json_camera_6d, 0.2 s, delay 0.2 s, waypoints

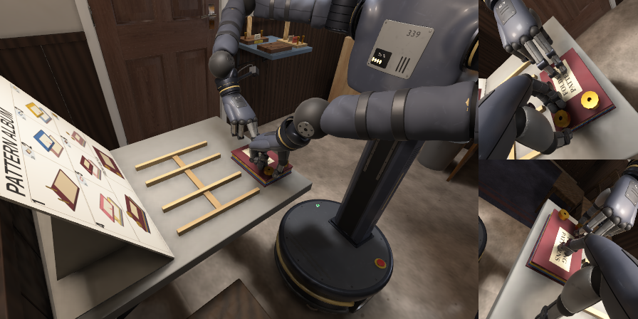R 15 -57 749, -3 82 57, 54 49 -68, 96, tips 15 -12 123, 24 106 124, 6 107 125, -10 41 66, -21 39 60. L 76 24 640, -4 79 61, 61 50 -62, 31, tips 15 -24 124, 24 -70 125, 6 -70 125, -10 -40 65, -21 -39 58. Base. Camera 451, 4 -79 -61
{"right": {"position": [0.015, -0.057, 0.749], "rotation": [0.838, -0.291, 0.461, 0.544, 0.494, -0.678], "gripper": 0.096, "thumb": [0.015, -0.012, 0.123], "index": [0.024, 0.106, 0.124], "middle": [0.006, 0.107, 0.125], "ring": [-0.010, 0.041, 0.066], "little": [-0.021, 0.039, 0.060]}, "left": {"position": [0.076, 0.024, 0.640], "rotation": [0.795, -0.346, 0.498, 0.605, 0.502, -0.618], "gripper": 0.031, "thumb": [0.015, -0.024, 0.124], "index": [0.024, -0.070, 0.125], "middle": [0.006, -0.070, 0.125], "ring": [-0.010, -0.040, 0.065], "little": [-0.021, -0.039, 0.058]}, "base": [0.000, 0.000, 0.000]}

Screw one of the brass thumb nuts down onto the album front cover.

{"right": {"position": [0.014, -0.049, 0.759], "rotation": [0.841, -0.307, 0.445, 0.540, 0.529, -0.655], "gripper": 0.096, "thumb": [0.015, -0.011, 0.124], "index": [0.024, 0.105, 0.125], "middle": [0.005, 0.103, 0.128], "ring": [-0.010, 0.041, 0.065], "little": [-0.021, 0.039, 0.059]}, "left": {"position": [0.075, 0.025, 0.639], "rotation": [0.648, -0.449, 0.615, 0.761, 0.418, -0.497], "gripper": 0.031, "thumb": [0.015, -0.024, 0.124], "index": [0.024, -0.069, 0.125], "middle": [0.006, -0.070, 0.125], "ring": [-0.010, -0.040, 0.066], "little": [-0.021, -0.039, 0.059]}, "base": [0.000, 0.000, 0.000]}
